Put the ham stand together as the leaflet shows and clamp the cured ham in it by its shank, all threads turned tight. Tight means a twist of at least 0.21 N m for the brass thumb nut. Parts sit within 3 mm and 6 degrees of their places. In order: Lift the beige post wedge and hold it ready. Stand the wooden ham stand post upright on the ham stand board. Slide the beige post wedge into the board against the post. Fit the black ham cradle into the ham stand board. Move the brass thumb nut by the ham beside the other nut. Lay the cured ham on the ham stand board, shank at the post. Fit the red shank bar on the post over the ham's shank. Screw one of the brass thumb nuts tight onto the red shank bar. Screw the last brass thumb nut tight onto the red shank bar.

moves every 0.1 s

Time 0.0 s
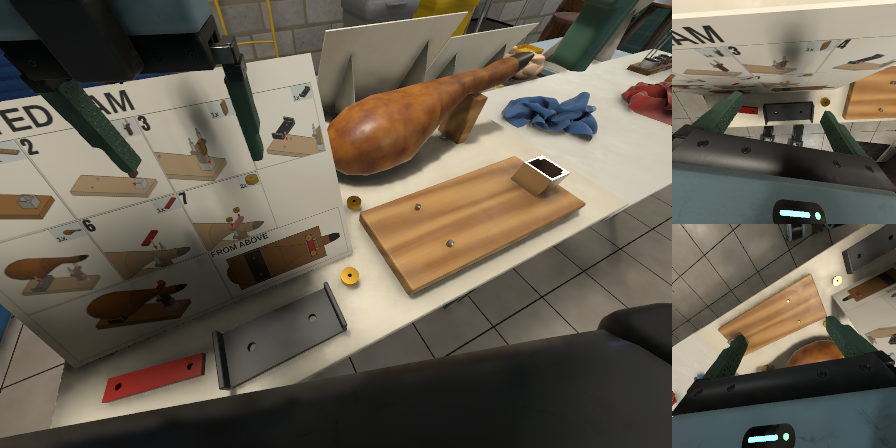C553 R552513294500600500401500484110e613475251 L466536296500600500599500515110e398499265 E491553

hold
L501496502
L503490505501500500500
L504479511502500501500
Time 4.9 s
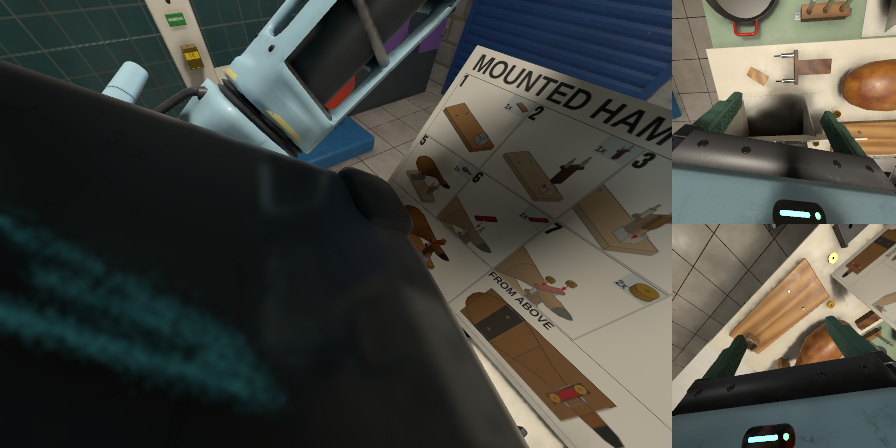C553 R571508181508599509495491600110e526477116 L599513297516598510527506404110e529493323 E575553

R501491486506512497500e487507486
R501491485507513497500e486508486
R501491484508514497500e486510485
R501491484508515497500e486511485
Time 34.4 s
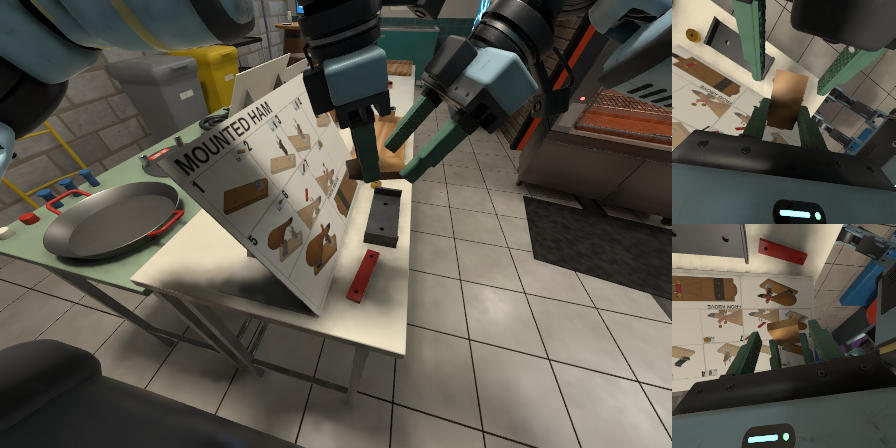C545 R520537317443582494510500401066e601519267 L511539315526597503510500400038e424508305 E514545

hold
hold
R500500500500500500460
R500500500500500500460
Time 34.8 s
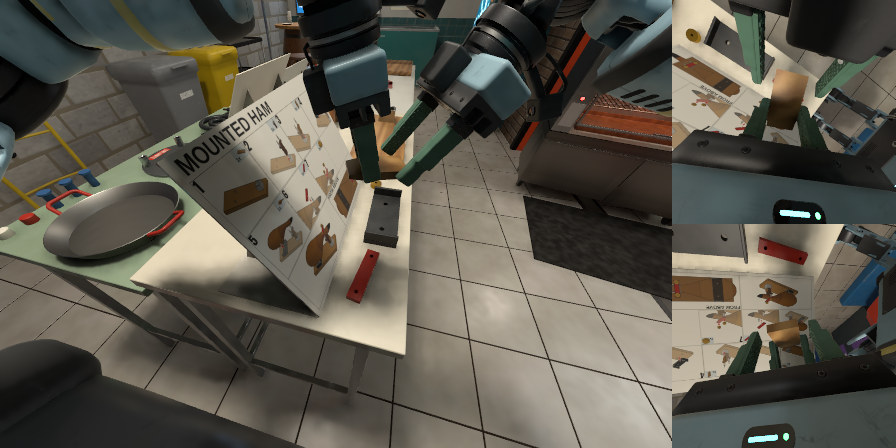C545 R519537317443582494510500401061e601519268 L511539315526597503510500400038e424508305 E514545

R500500500500500500460
R500500500500500500460
R500500500500500500490
R500500500500500500490
R500500500500500500490
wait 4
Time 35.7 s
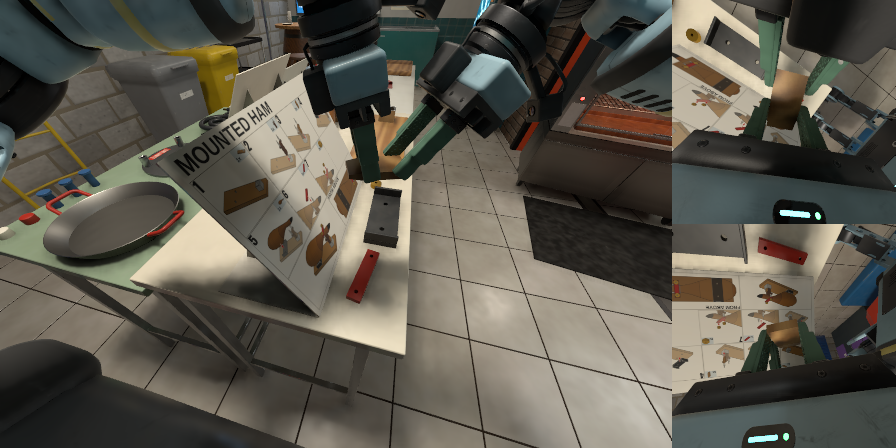C545 R519537317443582494510500401039e601519268 L511539315526597503510500400038e424508305 E514545

L500500500500501500523
hold
hold
hold
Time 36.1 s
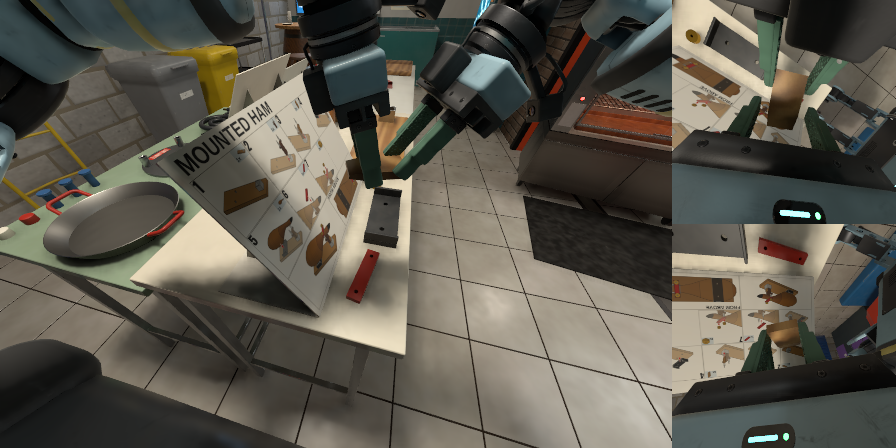C545 R519537317443582494510500401039e601519268 L511539315526597502509500400061e424508305 E514545

L499497500
L498493500
L495486502501501500500
L489478507502503500500e494490494
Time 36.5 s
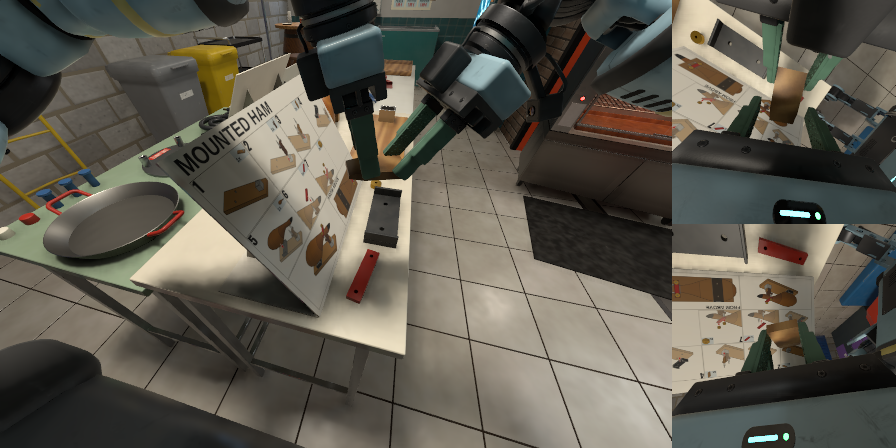C545 R519537317443582494510500401039e600519268 L510535316526597503507501400061e423507304 E514545

L481472515504507500500
L473469524507512501500
R499500500502498500500 L467470532510517503518
R500500501504495501500 L463473537511520504500
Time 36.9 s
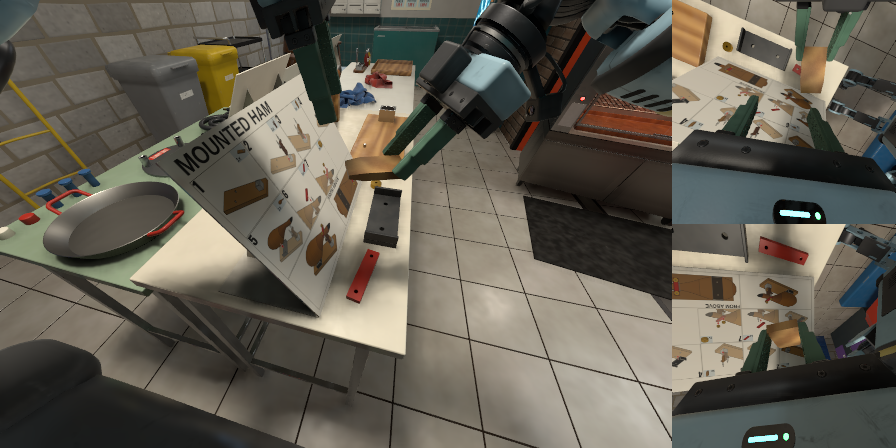C545 R519537317443582494512502401039e601519268 L497522327525597509487513402076e419504302 E514545

R501499501509490502500 L460478540512522504500e487498496
R502499502516484503500 L458483542513523505500e485499495
R503498502521480504500 L456489543514525506500e486502497
R504498502523477504500 L456496543514526507500e484507498
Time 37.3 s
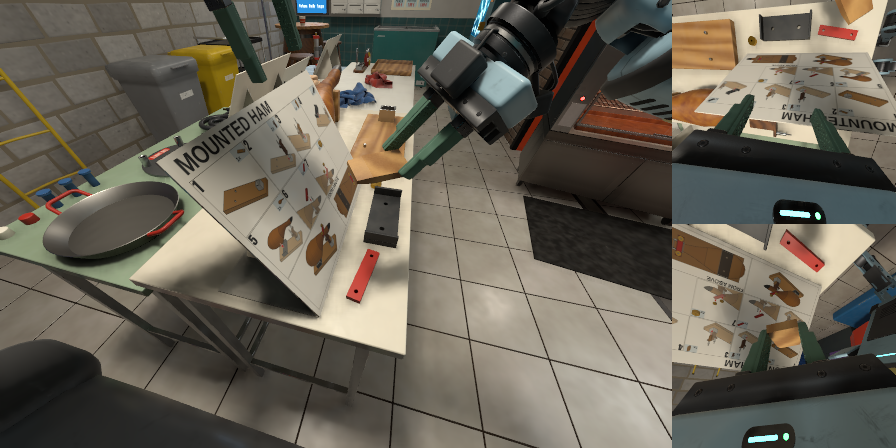C545 R520536317439580500536527411039e603522267 L479515346523596519452528417079e413504300 E514545

R504497503525475503500 L457506543515527509500e484509500
R503497503526475503500 L458515543515528510500e482514500
R503497503527475502500 L460523542515528510500e479518500
R504498503527476501500 L464531539515527511500
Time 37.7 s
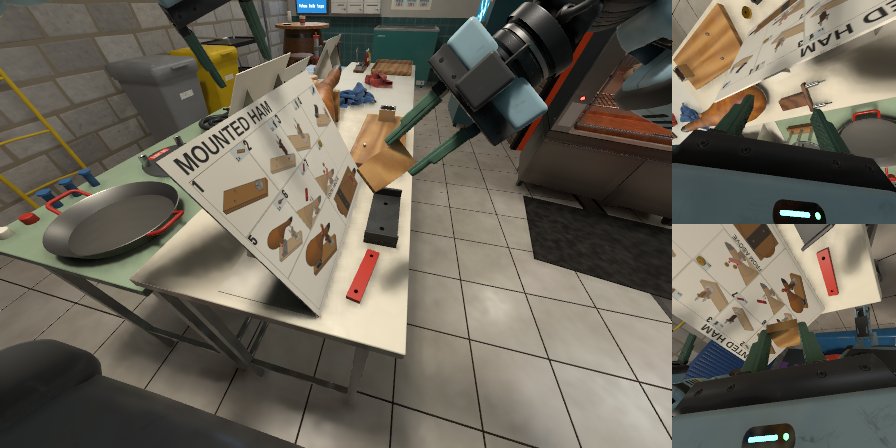C545 R522535319435576508562558447039e606527266 L461522364520593531419533451079e405510300 E514545

R505497503527476501500 L469537536514527512500
R505497503527477500500 L474543533513526513500
R504497503528477499500 L478548531513524513500
R504496502529477499500 L482551528512522512500e483525498
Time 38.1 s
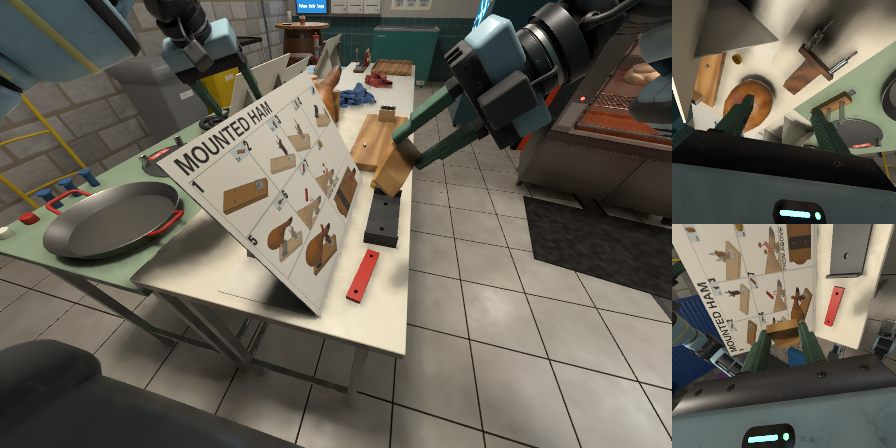C545 R524534320432572515572569492039e609532265 L451539376516590540404523487079e397521300 E514545

R504497502529478498500 L486553525511521512500e486523498
R505497503529479497500 L490554522510520512500e490522499
R505497503529479496500 L494554520508517511500
R504496503529479496500 L496550517506513509500
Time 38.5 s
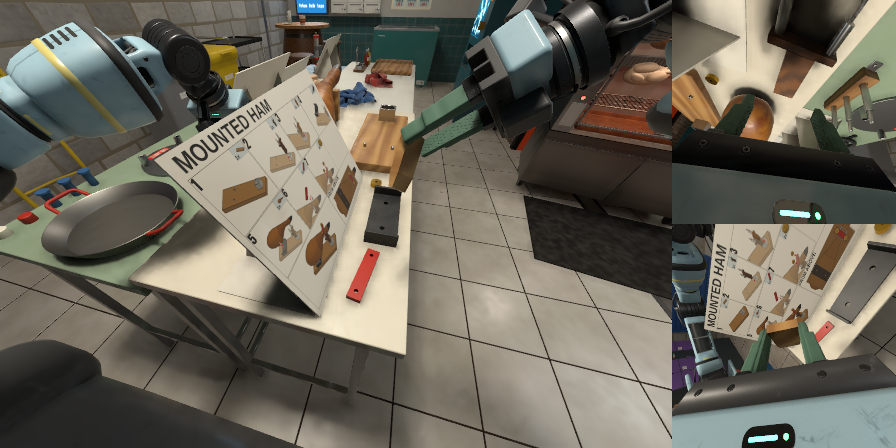C545 R526532321428566524567555550039e612537263 L446565387514586549402504520079e393530300 E514545

R504496503529479495500 L498540513505508505500
R504497503530480494500 L500527508503503502500
R503497502529482494500e507507494 L501514504501501501500
R503498501527484494500 L501505501
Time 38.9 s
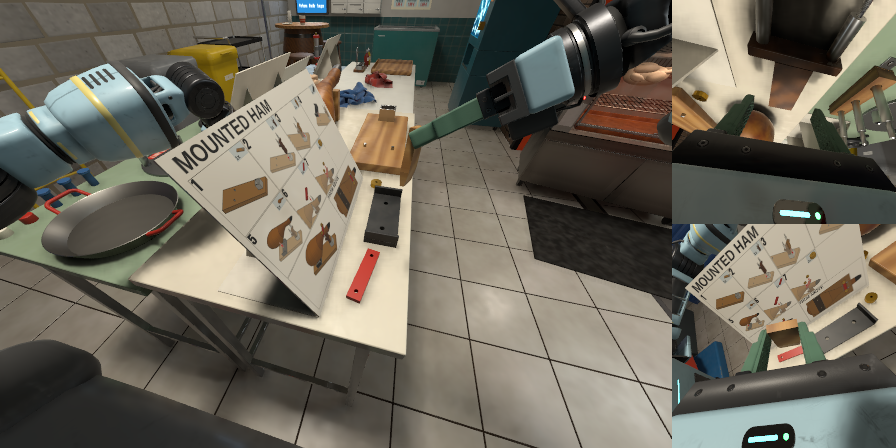C545 R528530322426560531551519584039e614540262 L446575390513585551403500526079e393536301 E514545

R503498501521487495500
R502499501514491497500
R501499501508495499500
hold
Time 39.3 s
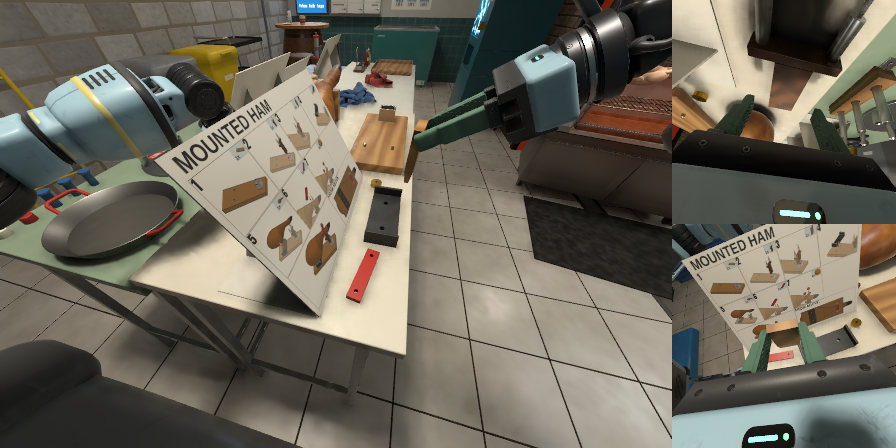C545 R528530323425557534541500591039e615543260 L446575390513585551403500526079e393536301 E514545

L500500500
hold
R500500500500500499500
hold
R500500500500500500500
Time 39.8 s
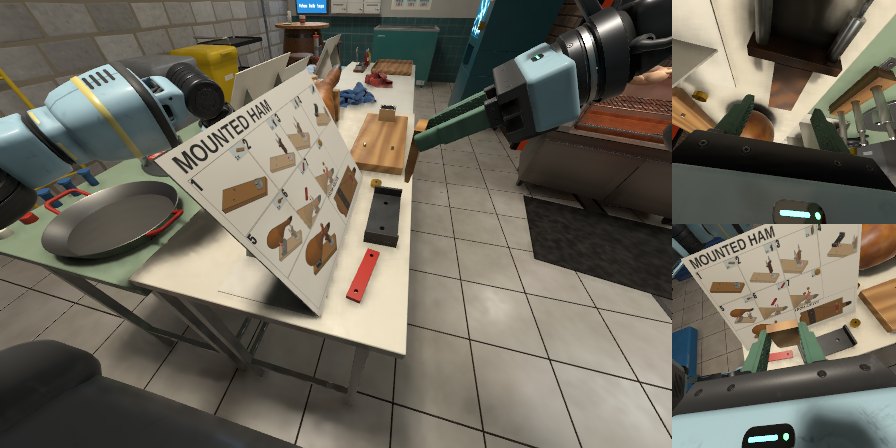C545 R528530323425557534541500591039e615543261 L446575390513585551403500525079e393536301 E514545

L500503500
L500507501
L500514504
L501523506
